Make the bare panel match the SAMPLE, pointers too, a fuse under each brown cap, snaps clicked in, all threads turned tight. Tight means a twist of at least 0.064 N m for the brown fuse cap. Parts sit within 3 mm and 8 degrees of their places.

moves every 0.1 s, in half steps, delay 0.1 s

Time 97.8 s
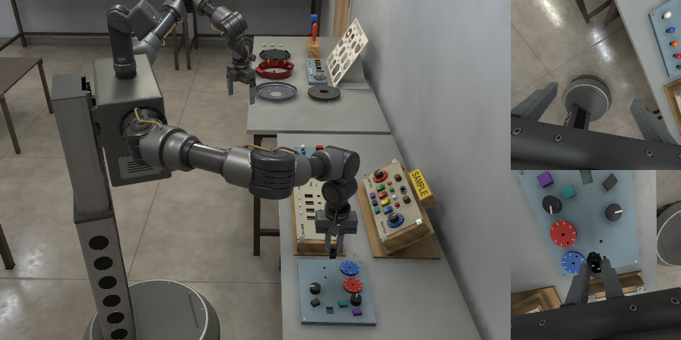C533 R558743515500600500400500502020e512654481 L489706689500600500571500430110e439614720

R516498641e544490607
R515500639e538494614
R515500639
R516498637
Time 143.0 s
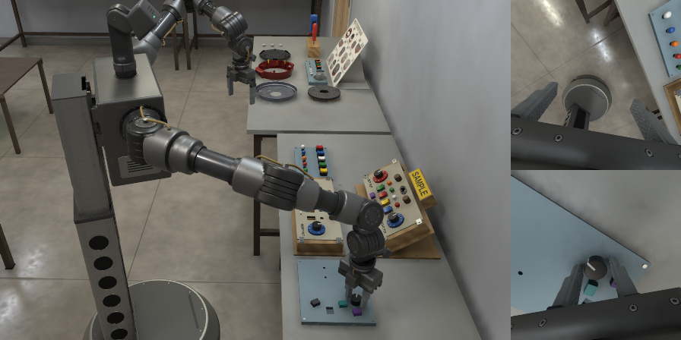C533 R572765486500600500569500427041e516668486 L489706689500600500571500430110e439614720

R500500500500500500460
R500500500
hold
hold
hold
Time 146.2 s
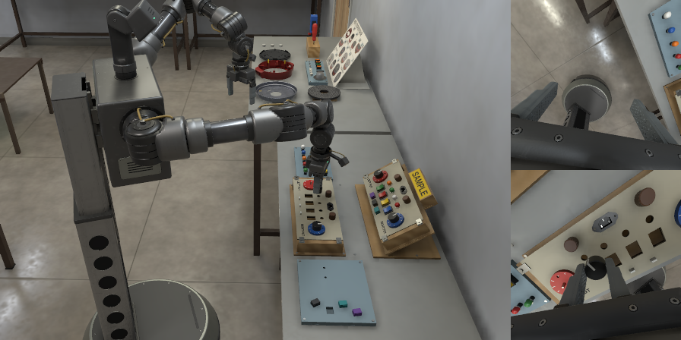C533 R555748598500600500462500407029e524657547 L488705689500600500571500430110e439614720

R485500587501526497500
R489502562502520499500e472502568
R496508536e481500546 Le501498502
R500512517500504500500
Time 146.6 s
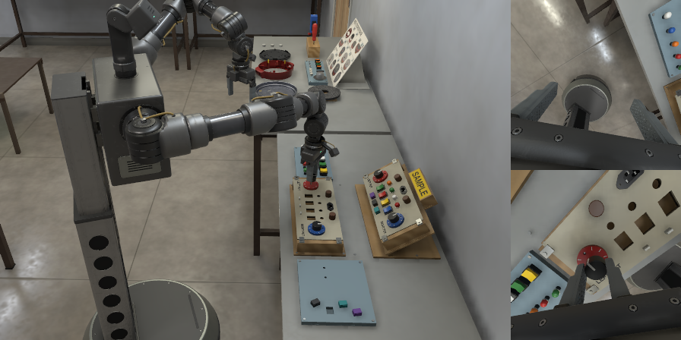C533 R553748615500600500447500415029e518660566 L489705689500600500571500430110e439614720

hold
hold
hold
R499500498
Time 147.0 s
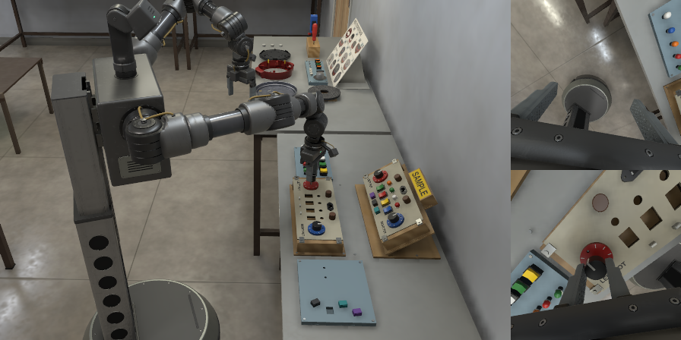C533 R553750616500600500447500415029e517661570 L489706689500600500571500430110e439614720

hold
R500502500
R500506500
R499508498
R499508498
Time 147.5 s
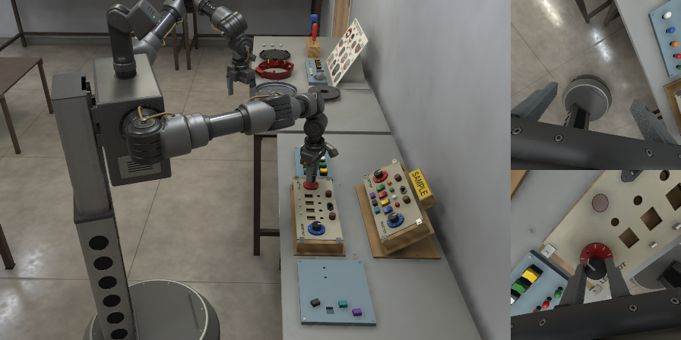C533 R553751616500600500447500415029e517661570 L489706689500600500571500430110e439614720

R499508498
R498508501
R498510501
R500512500
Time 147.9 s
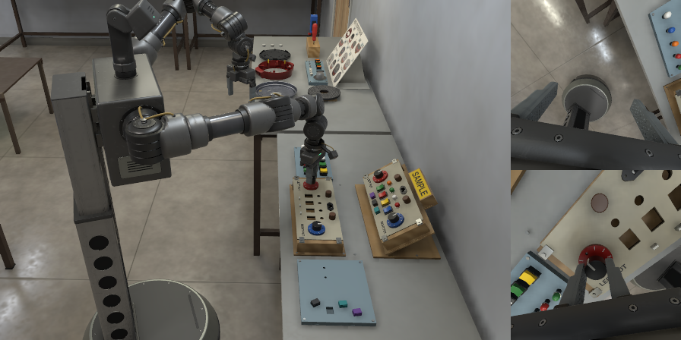C533 R552752616500600500447500415029e517662570 L488706689500600500571500430110e439614720

R500510500
R500506500
hold
hold
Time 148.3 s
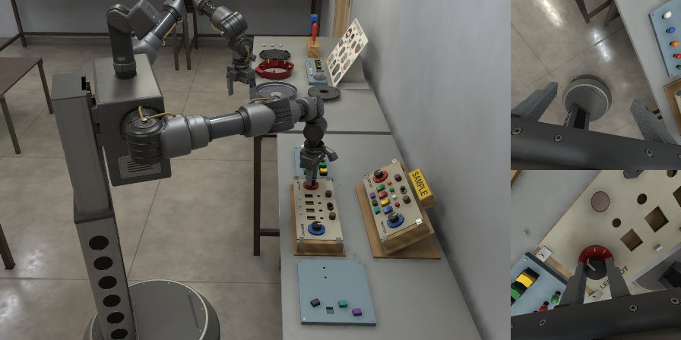C533 R552754616500600500447500415029e516664570 L489706689500600500571500430110e439614720

hold
R500508500
R500516500
R499522498
R499528498500500500500
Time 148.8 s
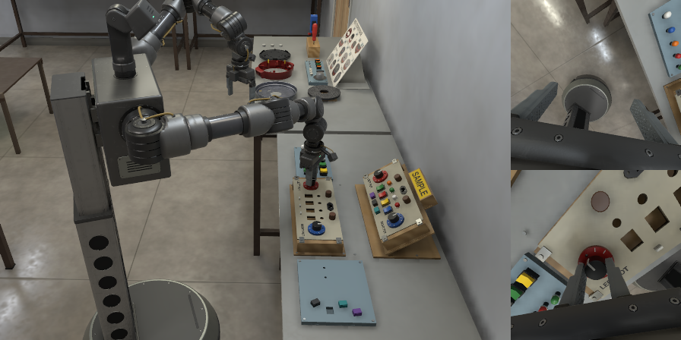C533 R552754616500600500447500415029e516664570 L488705689500600500571500430110e439614720

R499530498
hold
R500524500
R500518500
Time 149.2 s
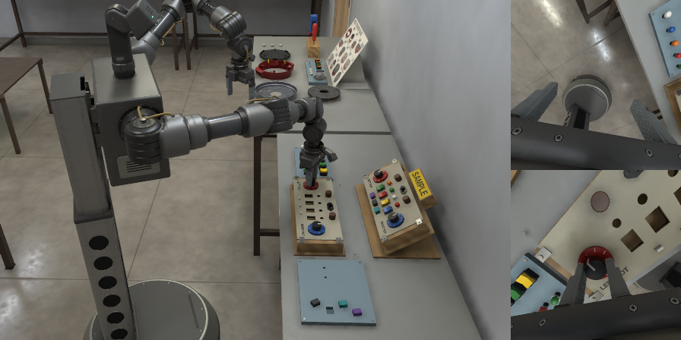C533 R552755616501600500447501415029e516665571 L488705689500600500571500430110e439614720

R500508500
R500498500
R500496500
hold
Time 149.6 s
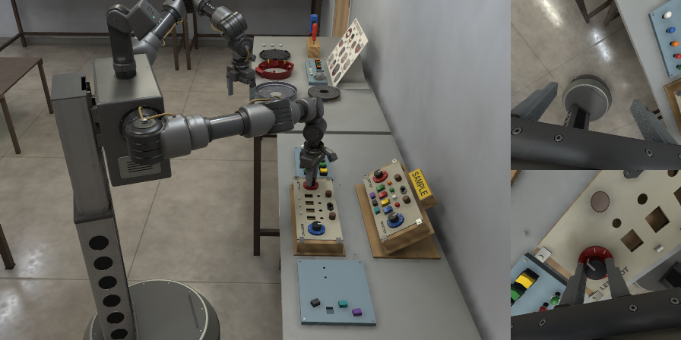C533 R552755616500600500447500415029e516664570 L489706689500600500571500430110e439614720

hold
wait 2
R500500500
hold
hold
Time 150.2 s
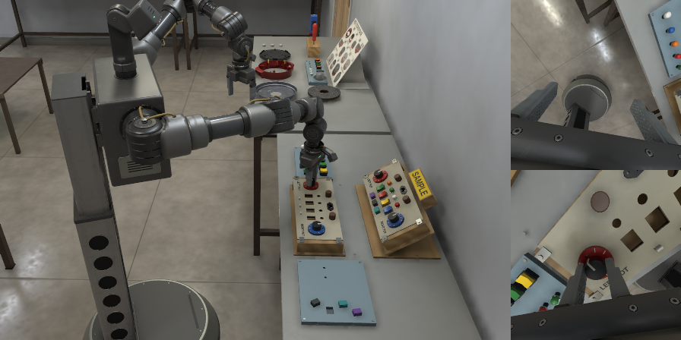C533 R552755616500600500447500415029e517664570 L489705689500600500571500430110e439614720

hold
R500500500500500500510
R500500500500500500508
hold
hold
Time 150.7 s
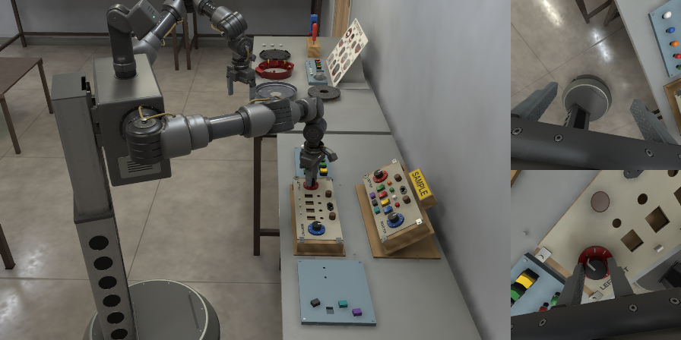C533 R553755616500600500446500416039e516664570 L488705689500600500571500430110e439614720

hold
R499490498
R499478498
R500472494
